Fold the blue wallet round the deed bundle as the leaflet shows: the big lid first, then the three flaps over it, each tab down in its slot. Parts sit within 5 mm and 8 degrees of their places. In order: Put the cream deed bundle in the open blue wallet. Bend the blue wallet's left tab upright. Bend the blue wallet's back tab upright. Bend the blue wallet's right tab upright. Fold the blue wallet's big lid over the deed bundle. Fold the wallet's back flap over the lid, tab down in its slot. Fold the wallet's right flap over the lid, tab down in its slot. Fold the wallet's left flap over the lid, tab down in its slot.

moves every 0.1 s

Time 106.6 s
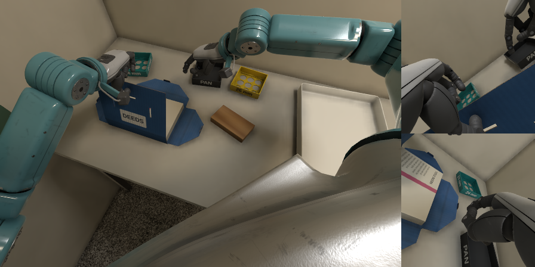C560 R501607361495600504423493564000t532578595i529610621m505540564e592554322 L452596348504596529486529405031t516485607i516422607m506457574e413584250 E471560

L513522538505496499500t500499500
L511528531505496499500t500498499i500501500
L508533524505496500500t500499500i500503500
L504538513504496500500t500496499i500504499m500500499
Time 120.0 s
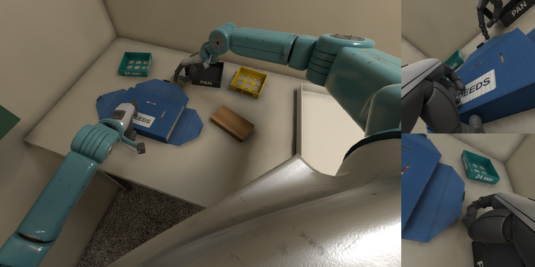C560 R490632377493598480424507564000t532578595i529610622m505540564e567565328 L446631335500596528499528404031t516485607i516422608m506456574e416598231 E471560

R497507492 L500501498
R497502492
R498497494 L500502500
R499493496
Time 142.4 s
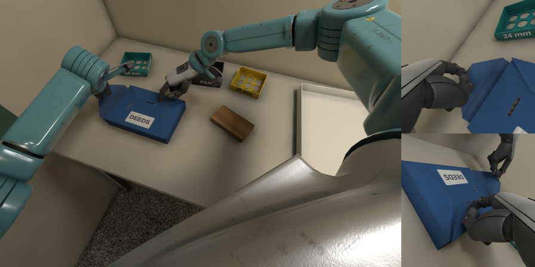C560 R480627359492600500400492496000t532578595i529610621m505540564e566551334 L427618347505600499576495435000t533422595i529392622m505460564e418573262 E471560

L526497491502500508500
L528502490504500509500i499502500
L528505489507500509500i499501500
L523508491508500509500
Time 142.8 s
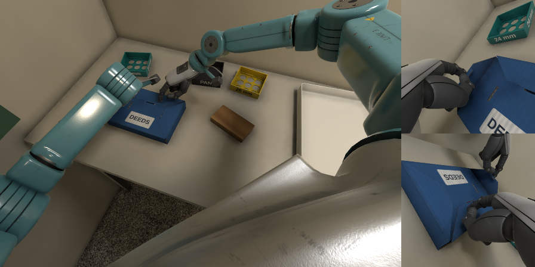C560 R480627359492600499400492496000t532578595i529610621m505540564e566551333 L438619342492599507576511435000t533422595i529393622m505460564e422578260 E471560

L517511494508500510500i500499500
L514514495508500510500i500499500e508507497
L513516496508501509500i500499500e506504499
L509516497508501509500e505502501
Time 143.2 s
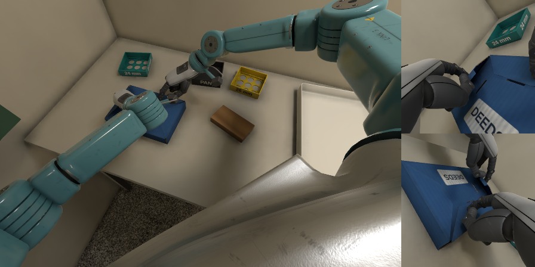C560 R480627359492600500400492496000t532578595i529610621m505540564e566551334 L444625341478596519573529438000t533422595i528390622m505460564e426582259 E471560

L505516498507500509500e507504500
L500513500504500506500i501500500e506504499
L497510501e502502499
L496506502
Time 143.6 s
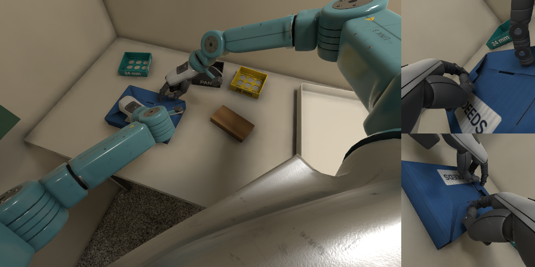C560 R480627359492600500400492496000t532578595i529610621m505540564e566551334 L443630341471593525570538440000t533422595i529389621m505460564e428583259 E471560

L497503501
L498501501i501501500
hold
Ri499498501
Li500501500
hold
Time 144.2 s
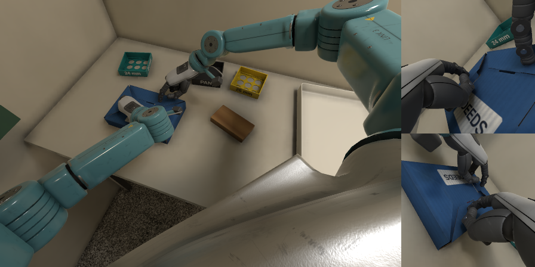C560 R480627359492600500400492496000t532578595i528610621m505540564e566551334 L443630341471593524570538440000t533422595i529390621m505460564e428583259 E471560

L500502500i499502500
L500503500
L500503500
L500503500
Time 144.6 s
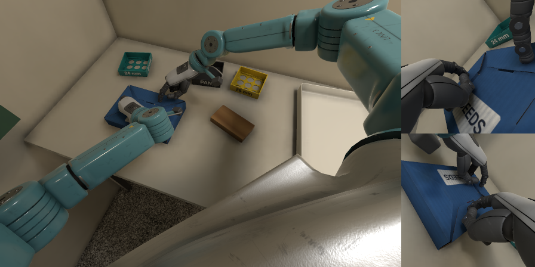C560 R480627359492600500400492496000t532578595i528610621m505540564e566551334 L443631341471593524570538439000t533422595i529390621m505460564e428583259 E471560

Ri500497501
hold
Li499501501
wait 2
L500502500i499502501
R500500500 L500501500
R501491500 L500490498
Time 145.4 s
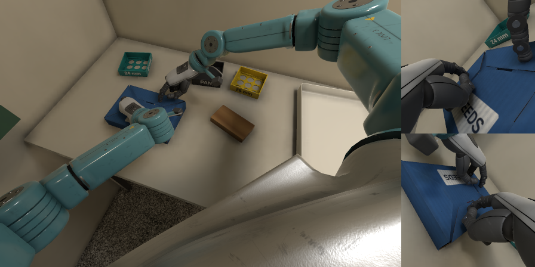C560 R480627359492600500400492496000t532578595i529610622m505540564e566551334 L443631341471593525570538439000t533422595i529390621m505460564e428583258 E471560

R503479498e506484502 L499478496
R507470494i500501500e513477501 L498469492i501500500
R512466491i500502499 L497466486i501499500
R514469489 L497469482
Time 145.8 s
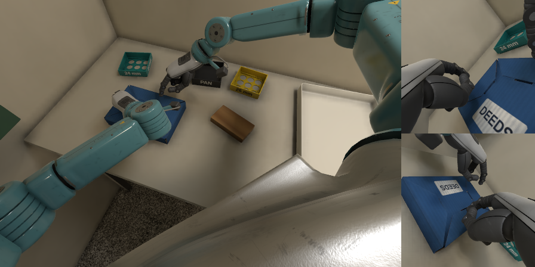C560 R484615357493600500400493496000t532578595i529609622m505540564e572543333 L442619337472593524570538439000t533422595i529391622m505460564e422581258 E471560

R515473489 L497473481
R515478489 L497478482
R513483490 L498484484e489496498
R507491494 L499491491
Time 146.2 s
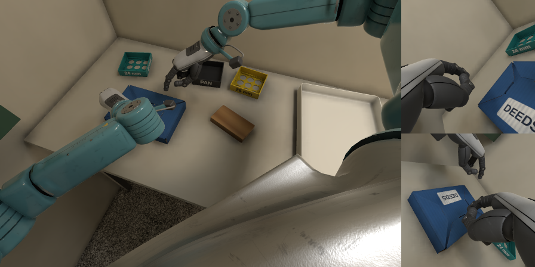C560 R490605352493600500400493496000t532578595i528609621m505540564e580538331 L441609330472593525570538439000t533422595i529390622m505460564e416580256 E471560

hold
R500500500
hold
L500500500
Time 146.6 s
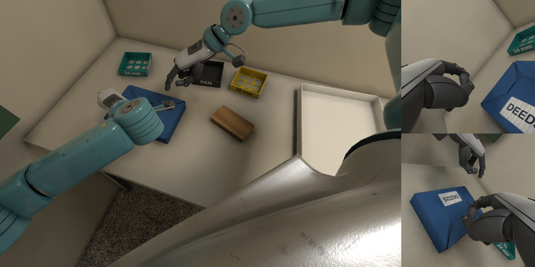C560 R490605351493600500400493496000t532578595i528609621m505540564e581537330 L441609329471593524570537439000t533422595i529390622m505460564e415579256 E471560

hold
hold
hold
hold
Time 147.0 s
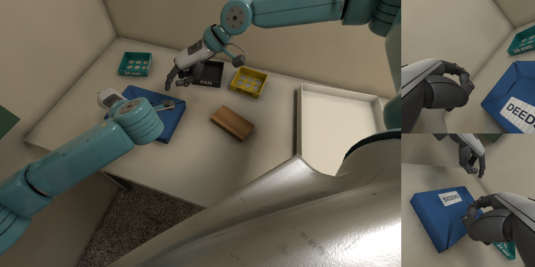C560 R490605351493600500400493496000t532578595i528609621m505540564e581537330 L441609329471593524570537439000t533422595i529390622m505460564e415579256 E471560

hold
hold
hold
hold
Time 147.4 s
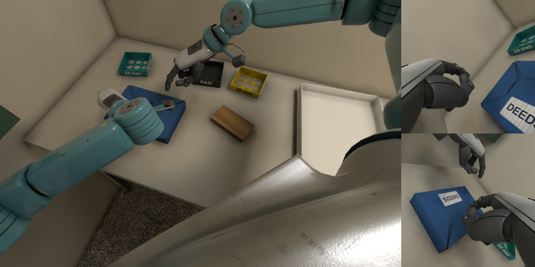C560 R490605351493600500400493496000t532578595i528609621m505540564e581537330 L441609329471593524570537439000t533422595i529390622m505460564e415579256 E471560

done
